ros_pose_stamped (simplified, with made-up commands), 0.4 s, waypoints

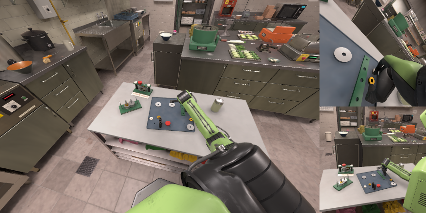R 487 -468 23, -18 -18 -97, 70 -71 0, 19, tips 17 23 106, 17 71 108, 6 43 74, -10 40 66. Head -28 49. Camera 119 -38 633, 58 -31 -75, -48 -88 0
pose: {position: {x: 0.4871, y: -0.4680, z: 0.0226}, orientation: {x: 0.917, y: 0.377, z: -0.119, w: 0.049}}
gripper: {position: 0.0191}
thumb: {thumb_x: 0.0172, thumb_y: 0.0231, thumb_z: 0.1061}
index: {index_x: 0.0170, index_y: 0.0711, index_z: 0.1075}
middle: {middle_x: 0.0063, middle_y: 0.0434, middle_z: 0.0744}
ring: {ring_x: -0.0100, ring_y: 0.0404, ring_z: 0.0658}
head: {pan: -0.495, tilt: 0.847}

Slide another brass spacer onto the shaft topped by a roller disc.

pose: {position: {x: 0.4851, y: -0.4700, z: 0.0091}, orientation: {x: 0.913, y: 0.387, z: -0.118, w: 0.051}}
gripper: {position: 0.0189}
thumb: {thumb_x: 0.0171, thumb_y: 0.0231, thumb_z: 0.1061}
middle: {middle_x: 0.0063, middle_y: 0.0434, middle_z: 0.0745}
ring: {ring_x: -0.0100, ring_y: 0.0405, ring_z: 0.0651}
